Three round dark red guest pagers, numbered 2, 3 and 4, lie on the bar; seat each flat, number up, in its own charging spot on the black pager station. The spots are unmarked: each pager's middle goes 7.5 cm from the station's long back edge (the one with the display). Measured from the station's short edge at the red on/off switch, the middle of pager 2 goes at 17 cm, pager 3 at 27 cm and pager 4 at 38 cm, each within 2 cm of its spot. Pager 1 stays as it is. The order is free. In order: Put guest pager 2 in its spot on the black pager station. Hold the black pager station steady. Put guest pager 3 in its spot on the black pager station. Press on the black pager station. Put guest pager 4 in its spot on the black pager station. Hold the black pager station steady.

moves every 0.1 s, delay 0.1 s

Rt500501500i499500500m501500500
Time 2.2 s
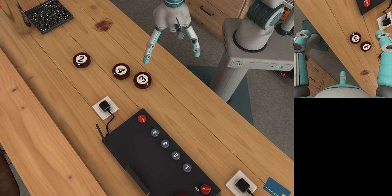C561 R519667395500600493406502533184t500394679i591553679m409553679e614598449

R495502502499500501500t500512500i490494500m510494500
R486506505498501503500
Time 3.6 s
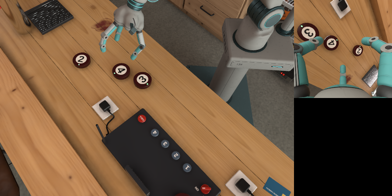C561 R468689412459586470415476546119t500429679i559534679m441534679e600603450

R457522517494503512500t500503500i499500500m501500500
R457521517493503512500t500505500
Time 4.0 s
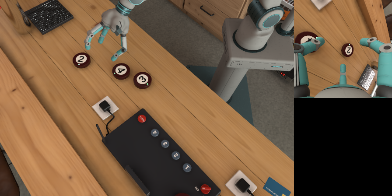C561 R448699419445575464421467552113t500432679i556533679m444533679e589609451

R459522516493503512500
R461520515494503511500
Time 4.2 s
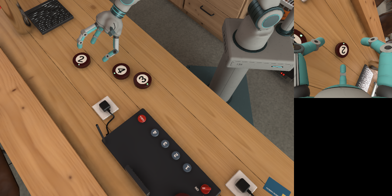C561 R439703422438568462425464556115t500432679i558534679m442534679e582613452

R468517512495502509500
R475513509495502508500
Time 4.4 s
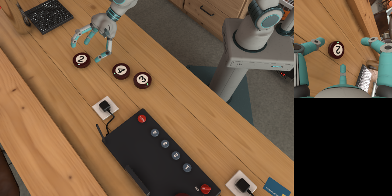C561 R430708425432562461429461559115t500432679i558534679m442534679e576618453

R484507506
hold
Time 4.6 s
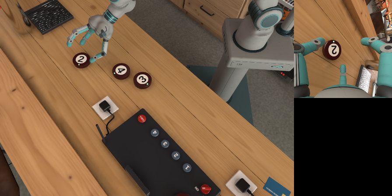C561 R426710427429558460432459561115t500432679i558534679m442534679e572623455

R499499500
hold
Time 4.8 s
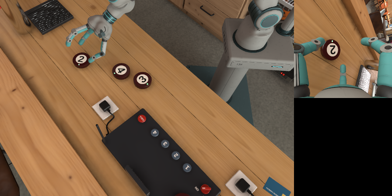C561 R425710427429557459432459561115t500432679i558534679m442534679e571624455

hold
R497503497500500501500
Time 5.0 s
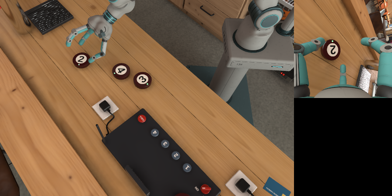C561 R425710427429557459432459561115t500432679i558534679m442534679e571624455

R492510494
R489517492
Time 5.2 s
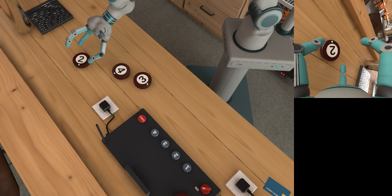C561 R424710427428557459433459561115t500432679i558534679m442534679e570624455

R488520492t500501500i499499500m501499500
R491519494t500512500i490494500m510494500
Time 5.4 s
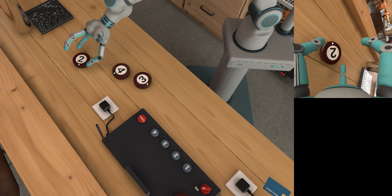C561 R421715425428557459433459561115t500432679i558534679m442534679e567627454

R495516496499500501500
R498510498t500512500i490494500m510494500
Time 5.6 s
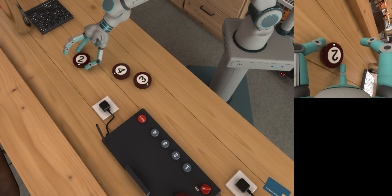C561 R419720423428557459433459561103t500439679i553531679m447531679e565631454

R499506500t500507500i490494500m499500500
R500503501t500513497i485491496m516489496
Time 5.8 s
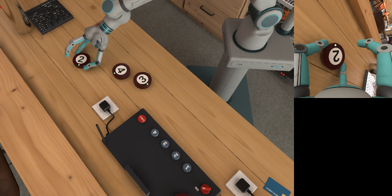C561 R419721423428556459433459561093t500443679i548528679m451530679e564632454

R500503501t500524493i472484489m532479488
R500503500t500532488i465480482m543471480
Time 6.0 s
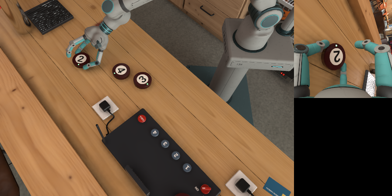C561 R419722423428556459433459561084t500447679i538522677m452531679e563633454

Ri475486487m538469481
Rt500536487i485491493m534462480
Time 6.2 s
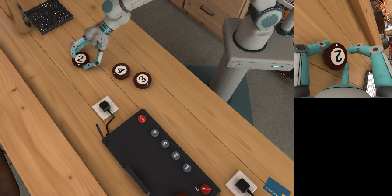C561 R419722423428556459433459562062t500448678i516509666m463537677e563633454

Rt500531490i501500504m523460486
R500497500t500526493i509505508m515462490
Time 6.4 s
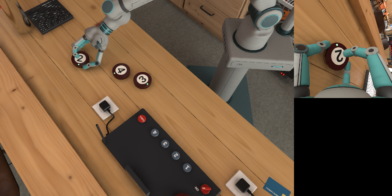C561 R419722423428556459433459562056t500449677i509506663m466538676e563633454

R500491500t500521495i515509509m508465494
R501483499t500516497i516509508m503469496
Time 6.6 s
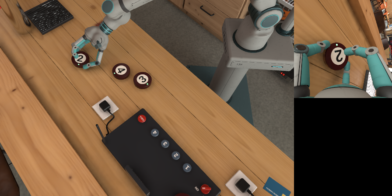C561 R419722423428556459433459562061t500447678i515508669m463536677e563633454

R502475497t501515497i514508506m503476497
R503475495t501515497i510506504m506479497
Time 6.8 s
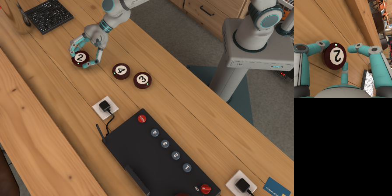C561 R419717423428556459433459562071t500446679i524514673m456531679e564631454

R504477494t501520495i500500499m516477493
R503485495t500526492i489494494m525473489
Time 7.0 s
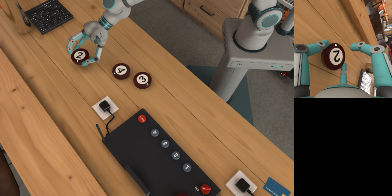C561 R420712422428556459433459562077t500446679i530517676m452530680e566628453

Rt500530491i484491492m530471486
Rt500531490m531470485
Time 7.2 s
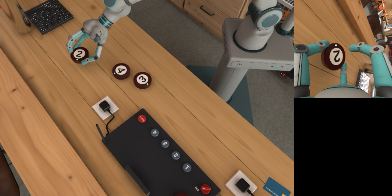C561 R421709421428556459433459561071t500447679i524514672m453530679e568626453

R500499500t500528491i495497498m529469486
Rt501524493i503502502m523469489
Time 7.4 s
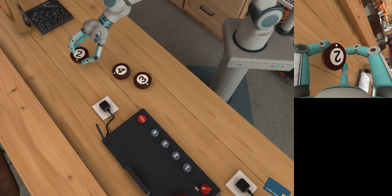C561 R421709421428556459433459561064t500448679i516509668m455533679e568626453

R504498494500499500500t501520495i509505505m517471492
R510496485500497500500t501518495i511506505m514473493
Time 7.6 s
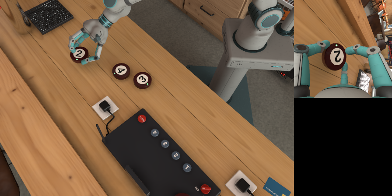C561 R421709420428556459433459561065t500448679i517510669m455533679e568626453

R516493475500496500500t501517496i509505504m513474494
R522491467501495500500t501517496i505503502
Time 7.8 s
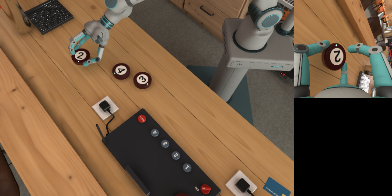C561 R424708416429556457431459560071t500447679i524514673m453531679e569625452

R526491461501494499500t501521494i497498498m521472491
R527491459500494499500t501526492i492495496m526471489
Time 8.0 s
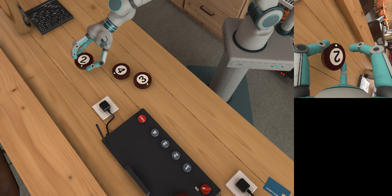C561 R429706408431556455429458557074t500447679i527515674m452530679e572623450

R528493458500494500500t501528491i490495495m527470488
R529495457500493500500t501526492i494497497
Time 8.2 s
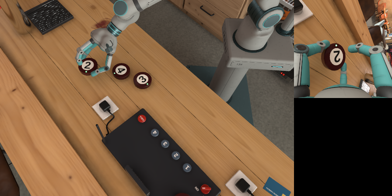C561 R434705401433556452427459554071t500447679i523513672m452530679e576620448

R530497457500493499500t500518495i496498499m526487490
R530499457500493499500t500481507i523513509m485519508
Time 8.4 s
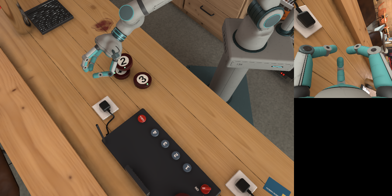C561 R442703389435556448424458550029t500472671i518511669m476503669e580618446

R528499460500493500500
R516499476
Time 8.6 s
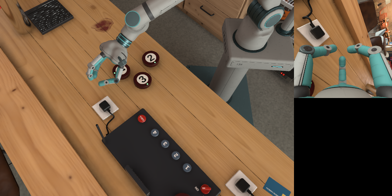C561 R449703380438557445421458546046t500463676i527516675m473514674e583616444

hold
hold
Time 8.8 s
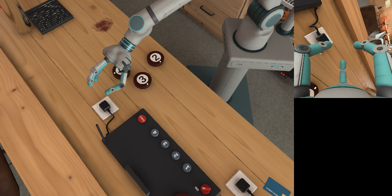C561 R451703376439556444421458544073t500453679i540523678m460523678e585616442

R500500500500500500500
hold
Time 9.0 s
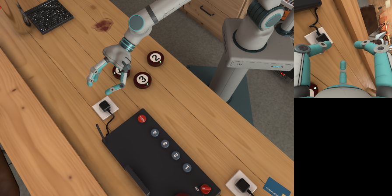C561 R451703376439556444421458544075t500452679i541523678m459524678e585616442

R503499503t500489500i510506500m490506500
R510499509t500481500i518510500m483510500
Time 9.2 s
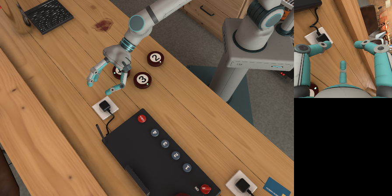C561 R452703376439556444421458544075t500452679i541524678m459524678e585616442

R518500516500501500500
R526500522m490505500
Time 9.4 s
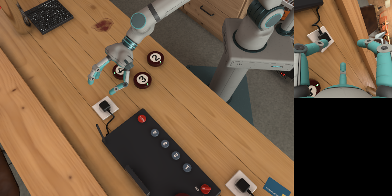C561 R455703378439556444421458544102t500439679i552530679m448530679e587615443

R531499527500501499500
R535500530500502499500
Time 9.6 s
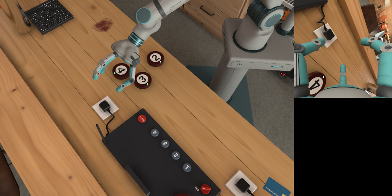C561 R461703384438556445421458545113t500434679i558533678m443533678e591612446

R537501532
R538502532501501499500
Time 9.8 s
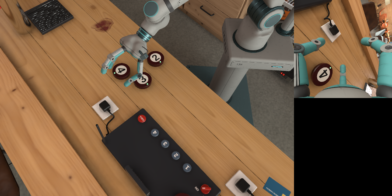C561 R469703391437556446422458547114t500433679i558533678m442533678e598609450

R537503532501501498500
R537504532500502498500
